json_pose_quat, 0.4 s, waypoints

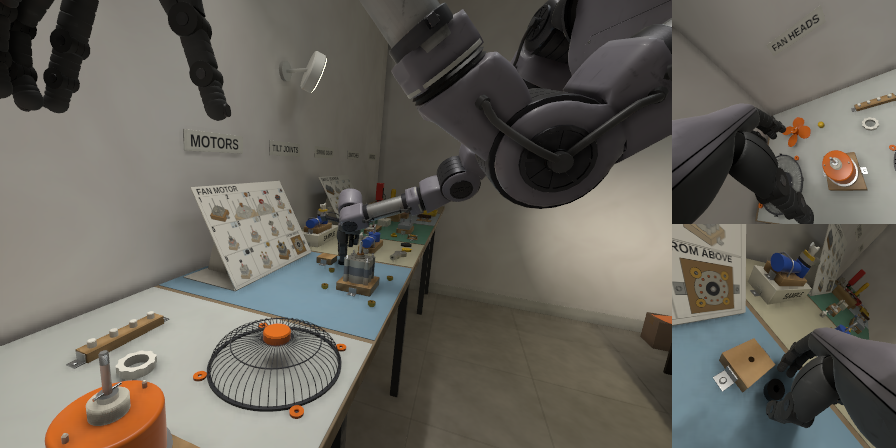R 385 -672 33, 0 1 -100, -7 -100 -1, 42, tips 15 18 125, 23 75 126, 5 76 125, -11 40 66, -27 38 59. L 603 157 395, 0 0 -100, -100 0 0, 96, tips 15 12 123, 26 -105 124, 5 -106 125, -16 -106 122, -40 -102 103. Base. Camera 468 399 360, -5 -98 -20, -100 4 5
{"right": {"position": [0.385, -0.672, 0.033], "rotation": [0.003, -0.999, 0.035, 0.000], "gripper": 0.042, "thumb": [0.015, 0.018, 0.125], "index": [0.023, 0.075, 0.126], "middle": [0.005, 0.076, 0.125], "ring": [-0.011, 0.040, 0.066], "little": [-0.027, 0.038, 0.059]}, "left": {"position": [0.603, 0.157, 0.395], "rotation": [0.000, -0.707, 0.707, 0.000], "gripper": 0.096, "thumb": [0.015, 0.012, 0.123], "index": [0.026, -0.105, 0.124], "middle": [0.005, -0.106, 0.125], "ring": [-0.016, -0.106, 0.122], "little": [-0.040, -0.102, 0.103]}, "base": [0.000, 0.000, 0.000]}

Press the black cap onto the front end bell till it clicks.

{"right": {"position": [0.385, -0.673, 0.015], "rotation": [0.001, -0.999, 0.035, 0.000], "gripper": 0.036, "thumb": [0.015, 0.021, 0.125], "index": [0.023, 0.072, 0.126], "middle": [0.005, 0.073, 0.125]}, "left": {"position": [0.602, 0.157, 0.394]}}
